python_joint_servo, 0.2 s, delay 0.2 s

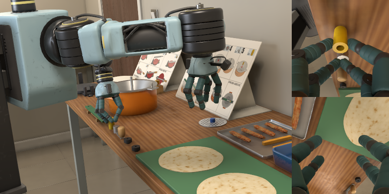R joints 96 59 -97 109 -88 86 41, 455 -239 153, 0 0 -100, -99 -16 0, 53, tips 19 -35 131, 19 35 131, -19 35 131, -19 -36 131. L joints 93 55 -117 117 -86 56 37, 376 145 42, -10 -28 -95, 94 -33 0, 16, tips 19 16 130, 19 -16 130, -19 -5 131, -19 6 131. Torso joints 770. Base. Camera -392 -1075 490, 59 77 -25, 78 -62 -8
right.servo_j([1.672, 1.021, -1.701, 1.908, -1.536, 1.510, 0.718])
right.gripper.move(0.053)
right.move_thumb(0.019, -0.035, 0.131)
right.move_index(0.019, 0.035, 0.131)
right.move_middle(-0.019, 0.035, 0.131)
right.move_ring(-0.019, -0.036, 0.131)
left.servo_j([1.625, 0.961, -2.046, 2.050, -1.493, 0.971, 0.652])
left.gripper.move(0.016)
left.move_thumb(0.019, 0.016, 0.130)
left.move_index(0.019, -0.016, 0.130)
left.move_middle(-0.019, -0.005, 0.131)
left.move_ring(-0.019, 0.006, 0.131)
torso.move(0.770)
base.move(0.000, 0.000, 0.000)

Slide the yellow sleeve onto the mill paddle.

right.servo_j([1.667, 1.022, -1.705, 1.909, -1.542, 1.503, 0.719])
left.servo_j([1.677, 0.982, -2.030, 2.076, -1.450, 1.015, 0.650])
left.gripper.move(0.001)
left.move_thumb(0.019, 0.010, 0.128)
left.move_index(0.019, -0.005, 0.126)
left.move_middle(-0.019, 0.007, 0.125)
left.move_ring(-0.019, -0.007, 0.125)
torso.move(0.773)
